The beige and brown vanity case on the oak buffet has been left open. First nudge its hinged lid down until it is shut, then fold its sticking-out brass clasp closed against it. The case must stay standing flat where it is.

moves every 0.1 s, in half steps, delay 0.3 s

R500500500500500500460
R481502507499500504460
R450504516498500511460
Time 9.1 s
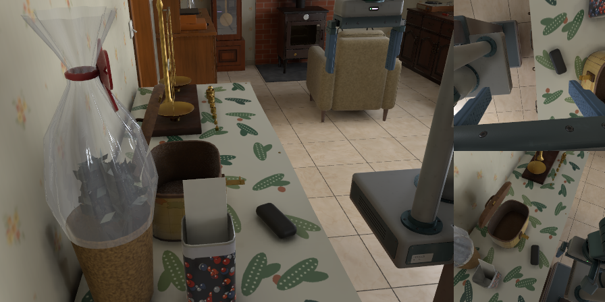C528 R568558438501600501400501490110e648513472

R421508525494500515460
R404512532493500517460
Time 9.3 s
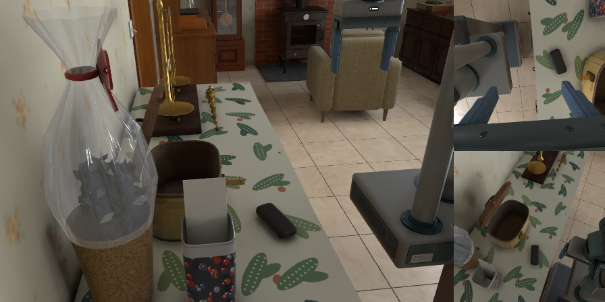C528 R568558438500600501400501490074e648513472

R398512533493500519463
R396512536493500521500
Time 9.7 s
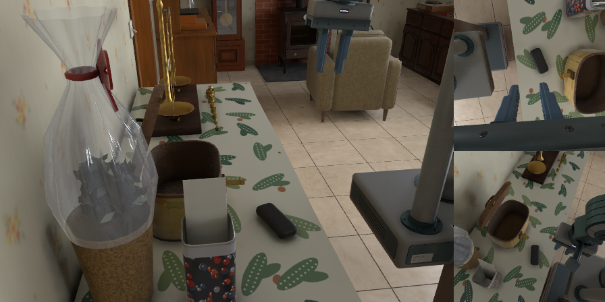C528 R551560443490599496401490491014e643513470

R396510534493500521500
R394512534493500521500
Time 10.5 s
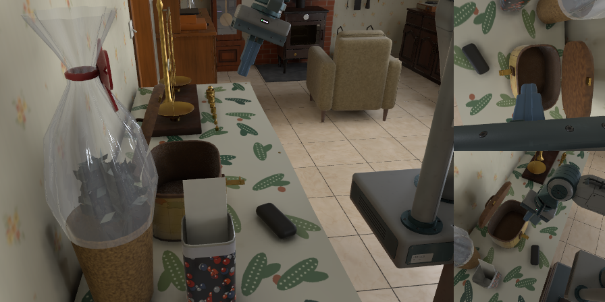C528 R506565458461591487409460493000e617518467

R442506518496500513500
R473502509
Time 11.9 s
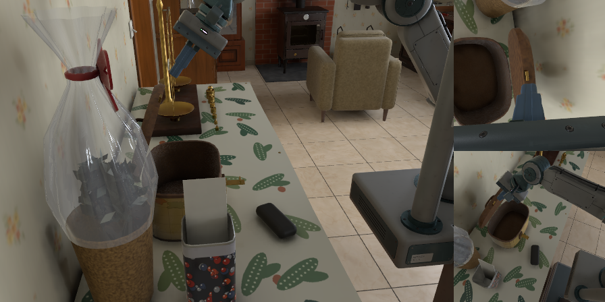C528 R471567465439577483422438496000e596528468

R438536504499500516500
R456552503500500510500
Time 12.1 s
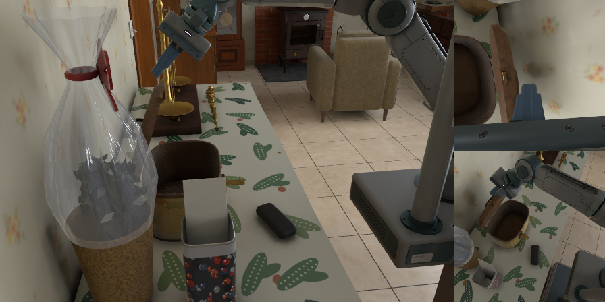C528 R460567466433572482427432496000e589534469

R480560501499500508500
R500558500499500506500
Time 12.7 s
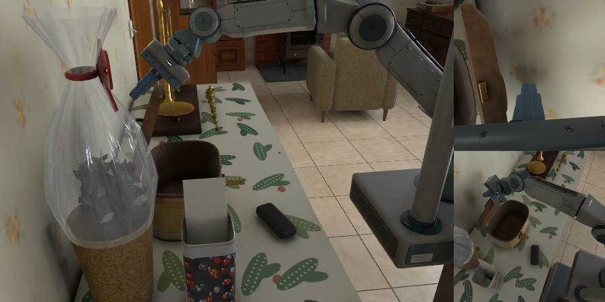C528 R450582467425564482435424497000e582540471

R569524503500500498500
R576532506501502496500
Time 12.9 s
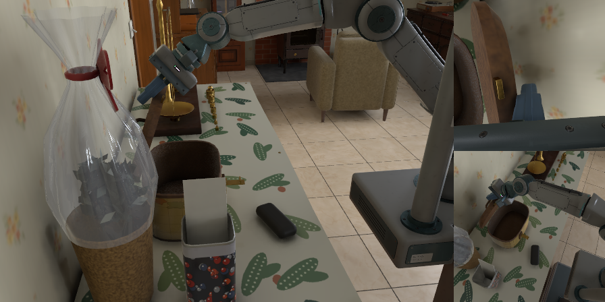C528 R456584467425563482436423497000e587535472

R578540503501500494500
R575550502501500494500
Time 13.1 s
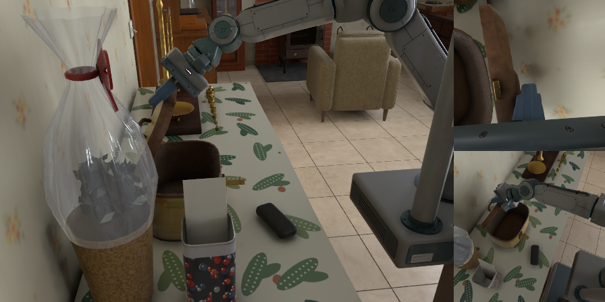C528 R460585467425563482436423497000e590533473

R567560503499500494500
R563566504499500494500
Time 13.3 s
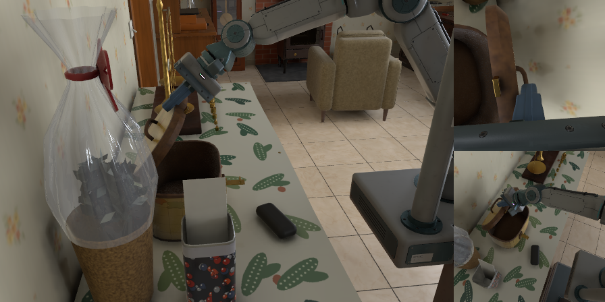C528 R470590468426565483435424497000e598527474

R555574503501500494500
R547578502501500494500
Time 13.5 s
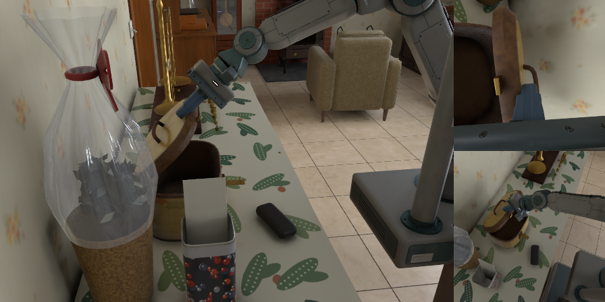C528 R476594468427566483434425497000e601525475

R535576502499500494500
R527568504499500494500
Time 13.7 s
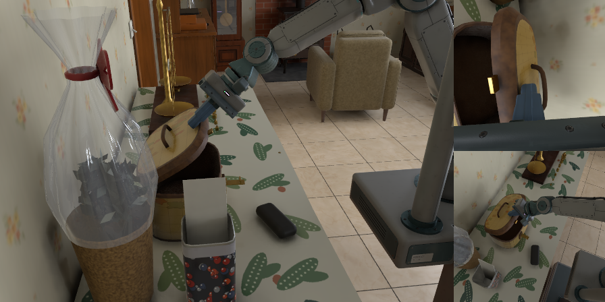C528 R482601468428567483432427497000e604524477

R517554503
R510540500
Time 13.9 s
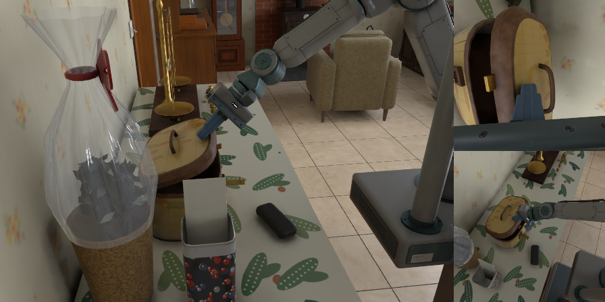C528 R487611468430569483431428497000e604524482

R506532499
R504528499
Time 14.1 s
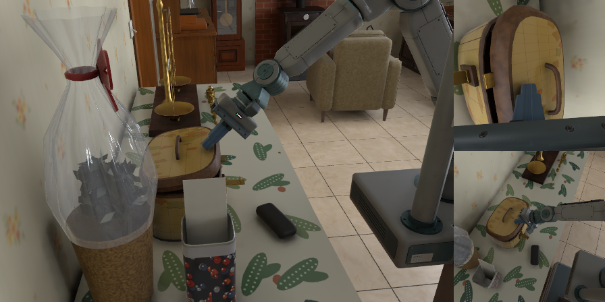C528 R489617469431570483429429497000e602525485

R502518500
R502514500
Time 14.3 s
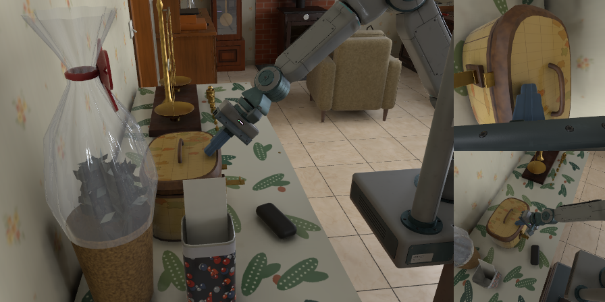C528 R490620469431570483429429497000e601527488

hold
hold
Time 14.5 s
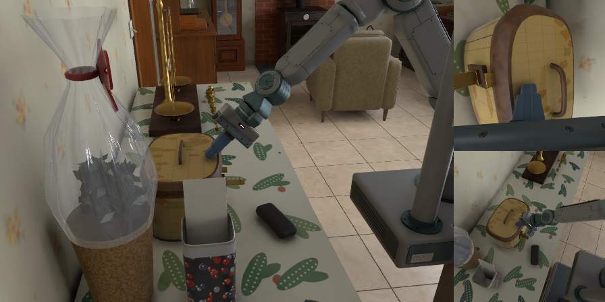C528 R490621469430569483430428497000e601527490

R504492499
R510474500
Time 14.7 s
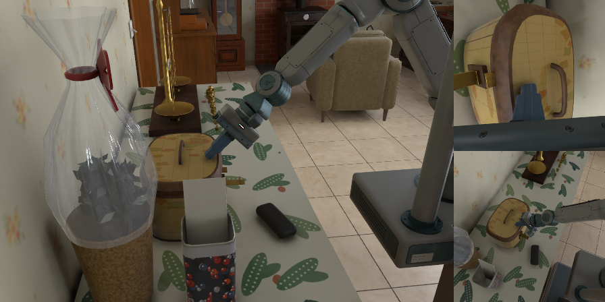C528 R490621469430569483430428497000e601527490

R531468503496496499500e536480496
R552476508492492501500e548486545
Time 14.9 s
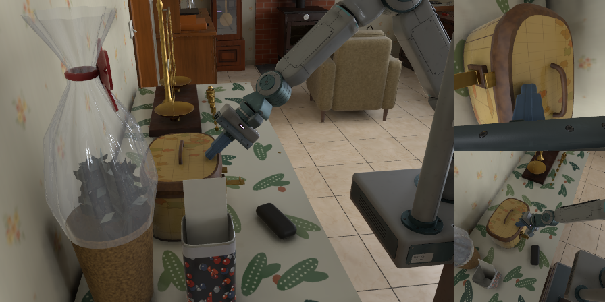C528 R490621469430569483430428497000e601528490

R561494514488488502500e548498581
R559502514488488502500e546508594
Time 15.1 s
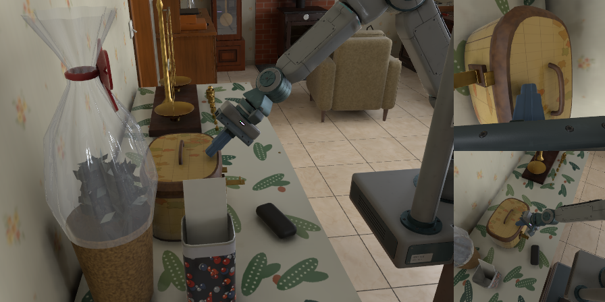C528 R491618469431570482430429497000e602526488

R559504510488488502500e544516596
R561514512488486504500e543532610
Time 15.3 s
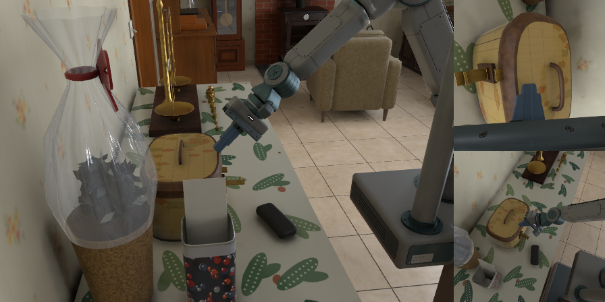C528 R497616470431569478430428497000e607524491

R567536515487484504500
R561558514486486502500
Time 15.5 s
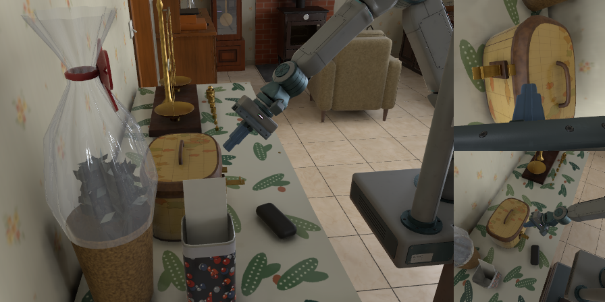C528 R503617471431567472431428497000e612525501

R540576510e504606633
R518588501e479614607
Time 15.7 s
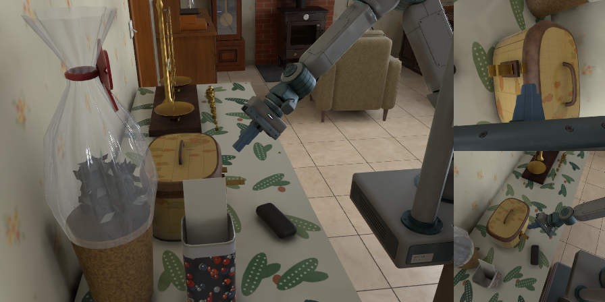C528 R510619472432565466432427496000e616527511

R504596499500500500500e466616587
R497586494e462604561
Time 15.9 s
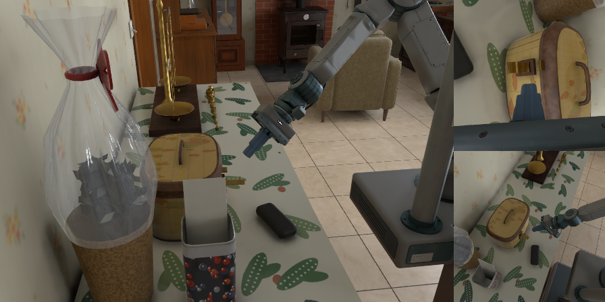C528 R516627474433562460433426497000e619542533

R491566481e457584536
R482542466500500500500e453556512
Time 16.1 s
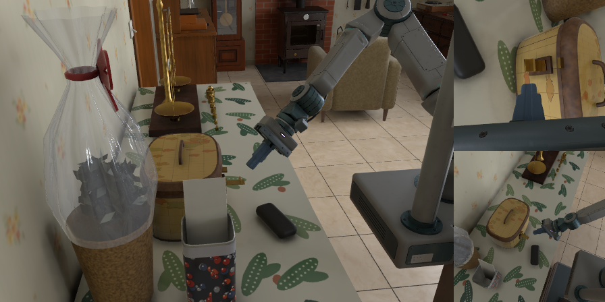C528 R517634473433562459433426497000e618548538

R477520457
R477500459
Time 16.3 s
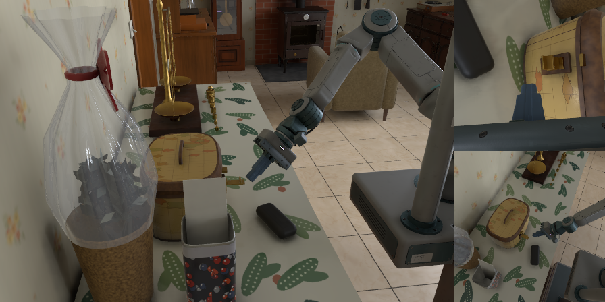C528 R516644472433562459433426497000e612563547

R484480466
R494466479
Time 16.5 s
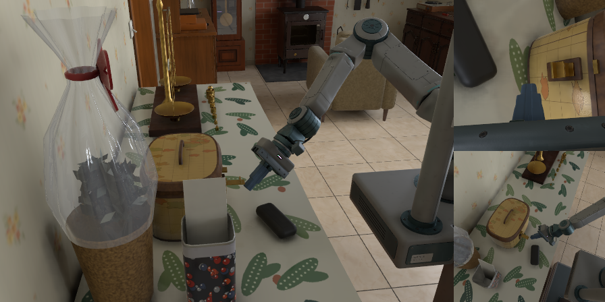C528 R514647468433562459433426497000e606567546

R502460489
R506458499
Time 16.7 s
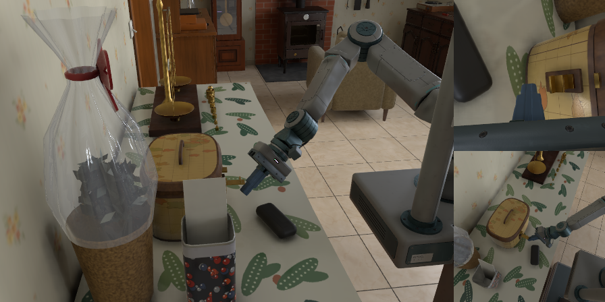C528 R512645464433562459433426497000e603566544

R504456501
R500456500
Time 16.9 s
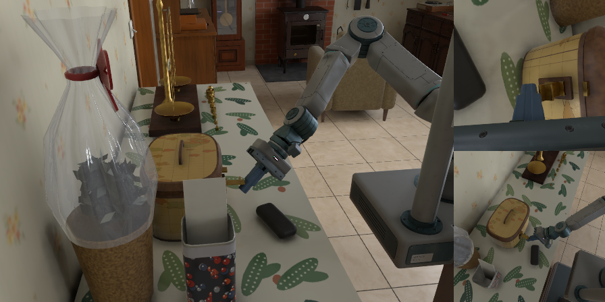C528 R512642463433562459433426497000e603564543

R494456499
R488460498
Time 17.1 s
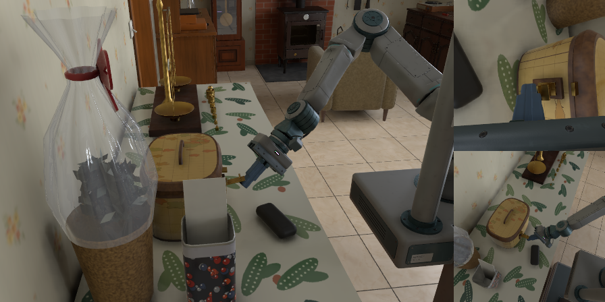C528 R512638463433562460433426497000e605559541

R484464499
R482472499
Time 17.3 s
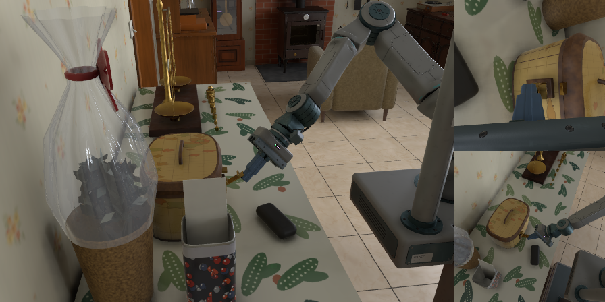C528 R512634463433562459433426497000e607553538

R480484499
R480498499
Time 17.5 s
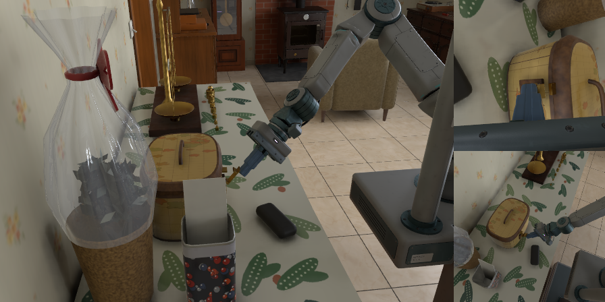C528 R510629463433562459433426497000e609546532

R478506500
R482508501
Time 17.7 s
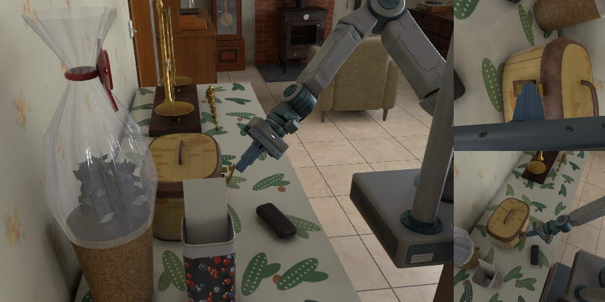C528 R509627463433562459433426497000e609544530

hold
hold
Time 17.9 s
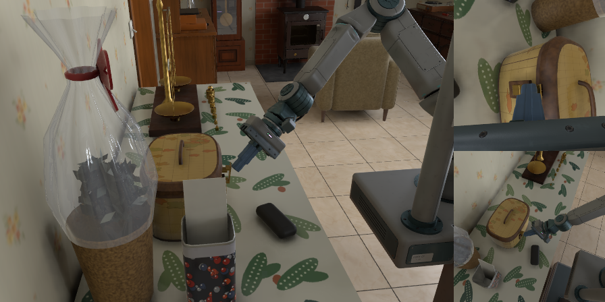C528 R507627462433562459433426497000e608543528

hold
R512494510
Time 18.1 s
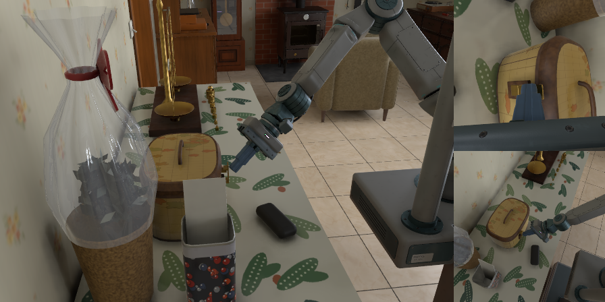C528 R505627462433562459433426497000e606543527

R528480520
R539460528500500498500
R541446528499500496500
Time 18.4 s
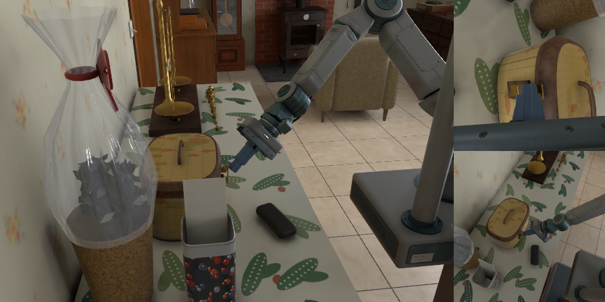C528 R505627462433562459433426497000e607543527

R532434523501500492500
R525424518500500490540
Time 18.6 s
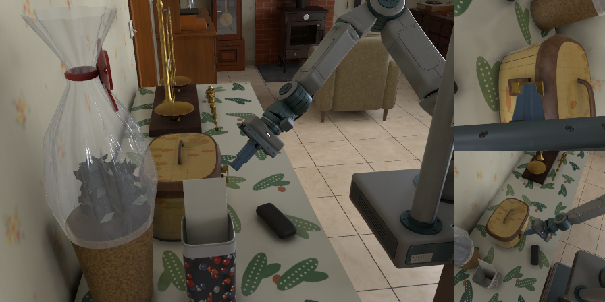C528 R507626464433562459433426497000e610541527

R521412515502500488540
R521414515502500488540
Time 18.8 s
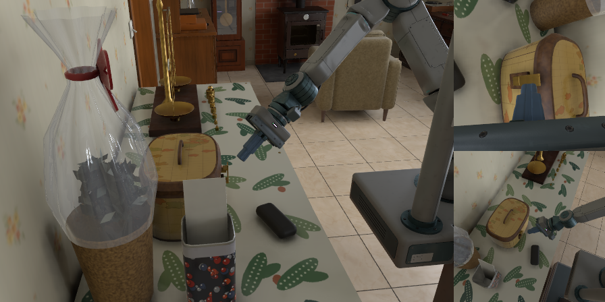C528 R513619468434563459432427497000e619528514

R519426515500500488540
R514444512500500490540
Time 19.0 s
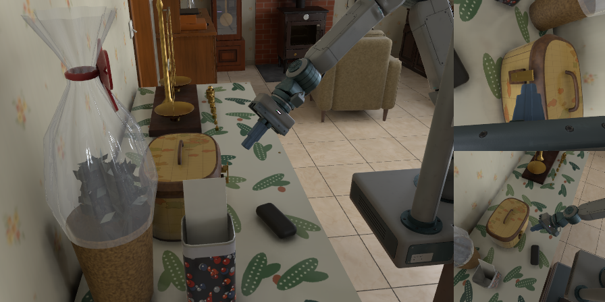C528 R515611470437566459429430497025e625520498

R507468507499500494532
R502488502
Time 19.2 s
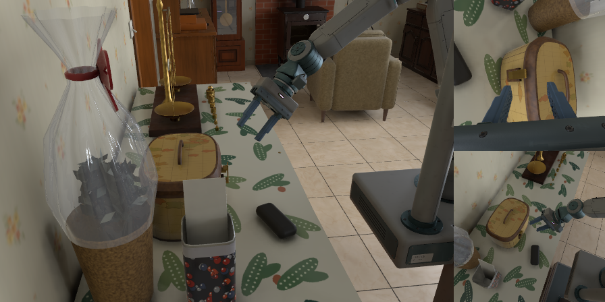C528 R517602471439569460426433497064e629516489

hold
hold
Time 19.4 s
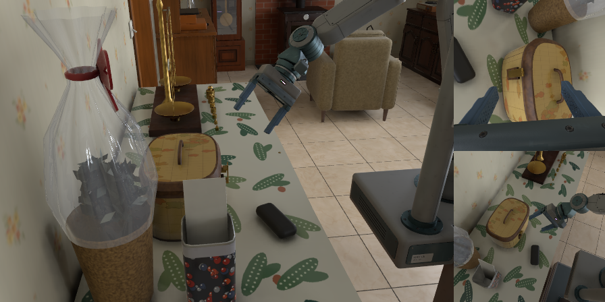C528 R518597473442571460424436497104e631515486

hold
hold
